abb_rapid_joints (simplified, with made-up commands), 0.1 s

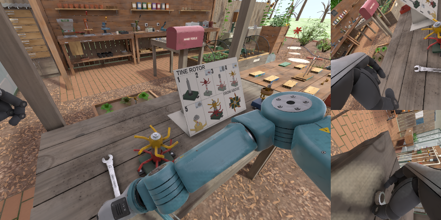R joints 101 11 -111 121 41 -37 12, 348 115 14, 46 21 -86, -41 91 1, 29, tips 15 17 124, 15 79 125, 6 43 72. L joints 122 81 -72 131 95 -88 40, 400 303 263, 0 0 -100, -98 22 0, 17, tips 17 -24 106, 17 -69 107, 6 -44 74. Torso joints 248. Base. Head -4 35. Camera 180 -6 459, 82 -5 -57, -6 -100 0
T_ROB_R: MoveAbsJ [101.2,10.8,-110.7,121.1,40.6,-36.7,12.1], v10, fine, tool0;
T_ROB_R: g_MoveTo 29.1;
T_ROB_R: Set_thumb [14.8,16.8,123.8];
T_ROB_R: Set_index [15.0,78.7,125.1];
T_ROB_R: Set_middle [6.1,43.1,72.3];
T_ROB_L: MoveAbsJ [122.3,80.6,-72.5,130.6,95.4,-88.4,39.6], v10, fine, tool0;
T_ROB_L: g_MoveTo 17.0;
T_ROB_L: Set_thumb [17.1,-24.4,106.3];
T_ROB_L: Set_index [17.1,-69.3,107.3];
T_ROB_L: Set_middle [6.4,-43.6,74.1];
Set_torso [247.6];
Set_base [0.0,0.0,0.0];
Set_head [-3.5,35.0];

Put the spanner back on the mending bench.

T_ROB_R: MoveAbsJ [103.4,10.9,-109.7,122.2,43.1,-36.9,12.2], v100, fine, tool0;
T_ROB_R: g_MoveTo 35.0;
T_ROB_R: Set_thumb [16.7,13.0,124.0];
T_ROB_R: Set_index [15.0,81.6,125.1];
T_ROB_R: Set_middle [6.6,43.4,73.7];
T_ROB_L: Set_thumb [17.0,-24.4,106.3];
T_ROB_L: Set_middle [6.4,-43.6,74.2];
